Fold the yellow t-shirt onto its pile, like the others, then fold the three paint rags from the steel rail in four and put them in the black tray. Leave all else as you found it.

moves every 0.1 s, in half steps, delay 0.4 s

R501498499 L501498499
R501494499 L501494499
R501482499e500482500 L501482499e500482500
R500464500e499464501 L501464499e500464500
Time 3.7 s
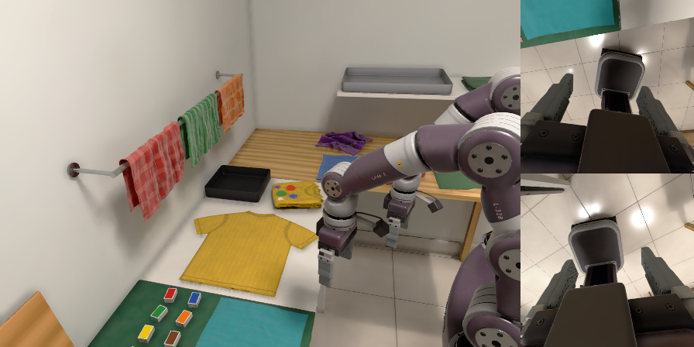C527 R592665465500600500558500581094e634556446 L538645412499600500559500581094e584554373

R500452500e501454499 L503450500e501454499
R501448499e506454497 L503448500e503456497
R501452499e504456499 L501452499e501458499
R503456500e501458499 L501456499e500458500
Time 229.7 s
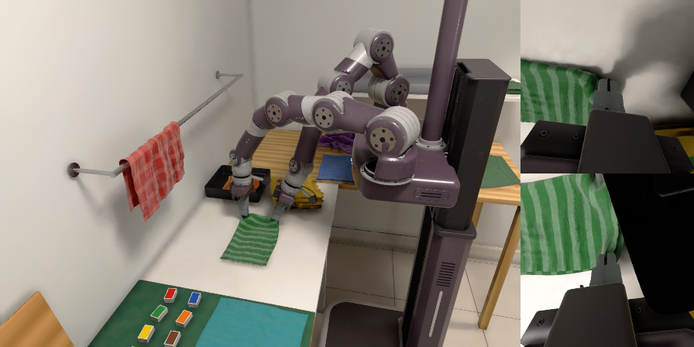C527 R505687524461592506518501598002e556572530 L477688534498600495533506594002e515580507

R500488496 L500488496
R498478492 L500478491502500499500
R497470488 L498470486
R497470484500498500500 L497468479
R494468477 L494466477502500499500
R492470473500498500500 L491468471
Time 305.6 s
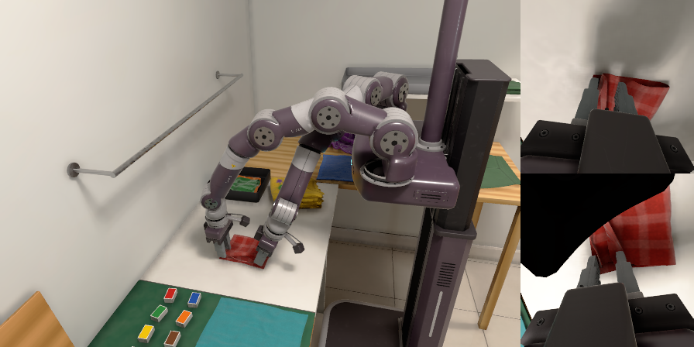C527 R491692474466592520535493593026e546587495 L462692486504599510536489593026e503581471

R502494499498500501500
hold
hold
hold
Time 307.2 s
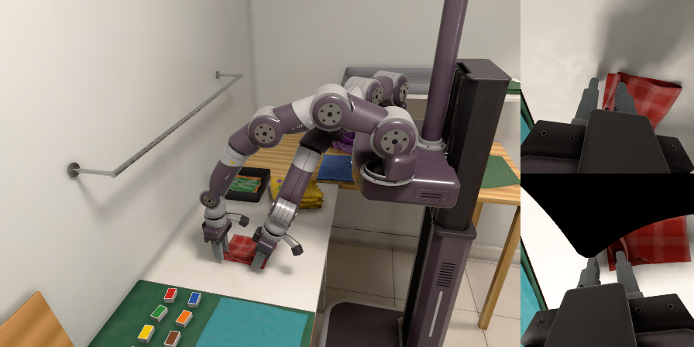C527 R490691469464592516535497594026e546589494 L460691480501600503536497593026e503580471

R498462492 L500462491
R499454494 L499454494
R501468497 L501468497
hold
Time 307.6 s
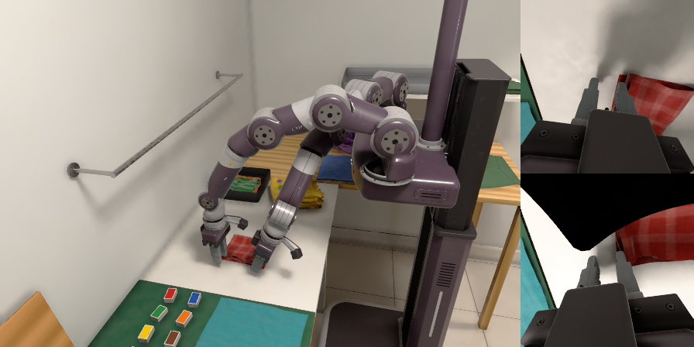C527 R489689465464592514535500594026e547589493 L459690477500600501536499593026e503578469

hold
hold
R515498513500500500503 L508498516500500500490
R526500523500498500504 L514496531500500500474
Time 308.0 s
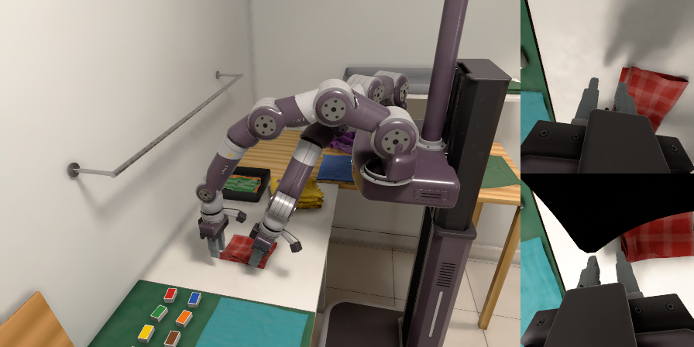C527 R488683464463592514535500594026e547584492 L459683475500600500536500593026e503572468

R529500529 L518500544
R526500528499500498500 L515504548
R515498519499500498500 L511504533
hold
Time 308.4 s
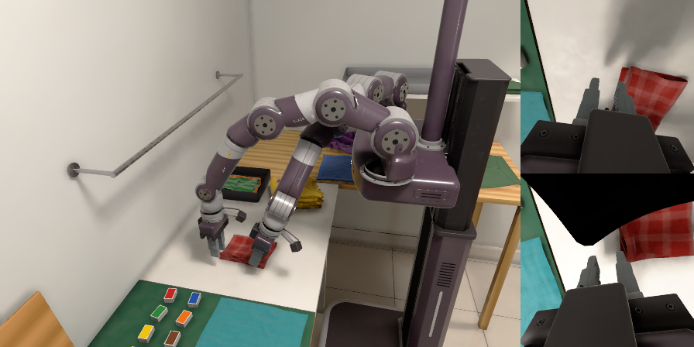C527 R490683465464592514534500594031e547581493 L459683477500600500536500593002e504572470

R503498501
hold
L503498501
R509498509 L507506515
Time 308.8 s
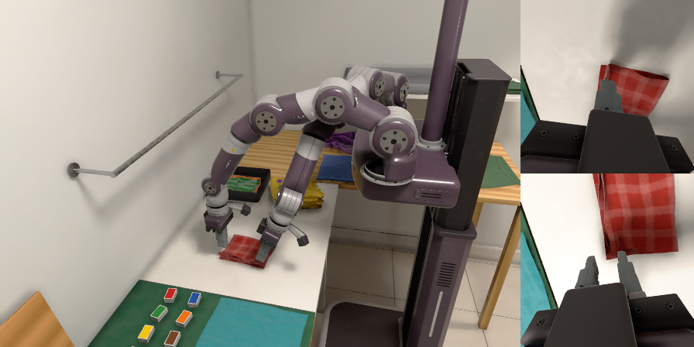C527 R494683470464592513534500594030e547577494 L462684485500600500536500593000e505573475

R516500521500500500503 L510516531
R520500528499498498500 L511524528
R521498528 L507526515
R521498528 L502522499
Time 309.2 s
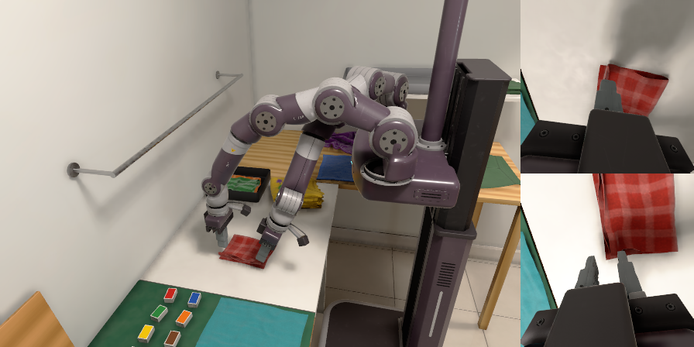C527 R494683470464592513534500594030e547577494 L462684485500600500536500593000e505573475

R520498528500502500505 L498516486
R518498529 L494512478
R515498528 L496510478
R514500531 L498510481
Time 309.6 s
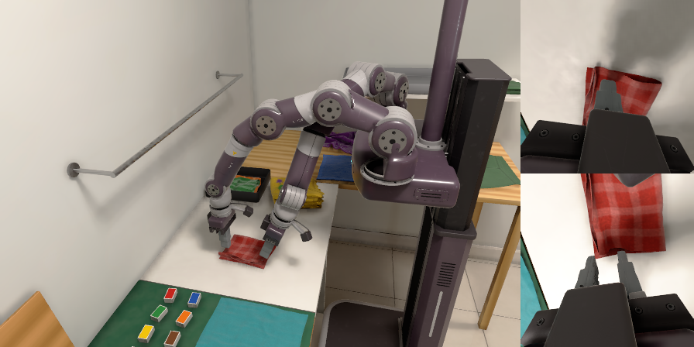C527 R498684475465593512533500594034e548573496 L463690490500600500536500593000e505578477

R511500533 L498510486
R510498531499502498500 L498508492
R510498531499502498503
R508498532 L501492502
